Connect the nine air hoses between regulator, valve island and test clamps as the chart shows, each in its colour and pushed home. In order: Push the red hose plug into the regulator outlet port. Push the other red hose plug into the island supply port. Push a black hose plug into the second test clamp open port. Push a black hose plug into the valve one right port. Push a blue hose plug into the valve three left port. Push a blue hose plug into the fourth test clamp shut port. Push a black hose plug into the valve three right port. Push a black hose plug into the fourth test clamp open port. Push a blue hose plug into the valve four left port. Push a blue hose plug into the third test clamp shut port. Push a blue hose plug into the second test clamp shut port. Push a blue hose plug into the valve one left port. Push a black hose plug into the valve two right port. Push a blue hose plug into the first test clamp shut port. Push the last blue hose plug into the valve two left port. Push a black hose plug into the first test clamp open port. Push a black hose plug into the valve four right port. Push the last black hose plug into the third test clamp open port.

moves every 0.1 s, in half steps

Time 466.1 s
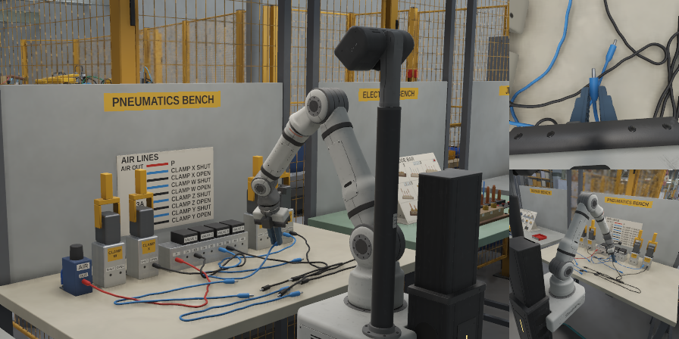C508 R517640773517593534589500455012e549523700

R476500513503460500500
R475500515503460500500
R475502515503462500500
R476502513503462500500
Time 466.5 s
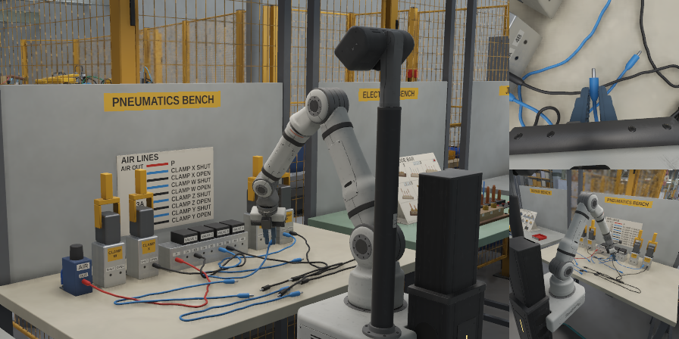C508 R511640776507592539598500482012e549523700

R476500513503460500500
R476500513503460500500
R475500515503460500500
R475502515503462500500
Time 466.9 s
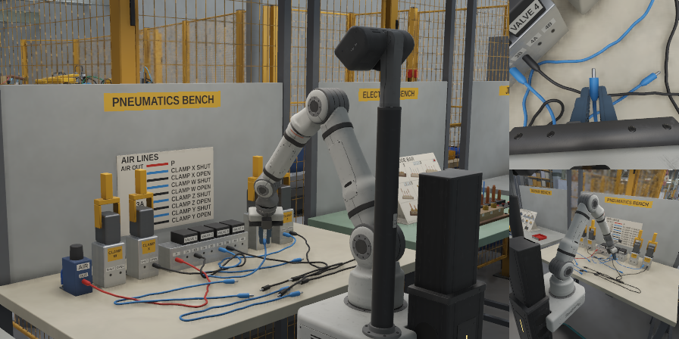C508 R506641779495591541599500511012e550523701

R476502513501462501500
R476500513501460501500
R476498513501460501500
R475500515504460501500
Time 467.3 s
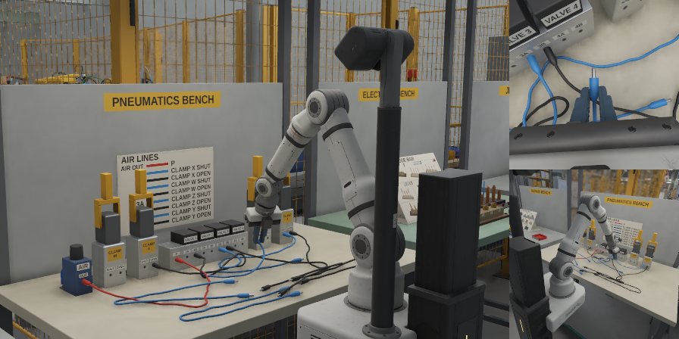C508 R501641782483590539592500539012e550524703

R473506516504460501500
R472512517501462501500
R468526525501468501500
R465542533500474500500
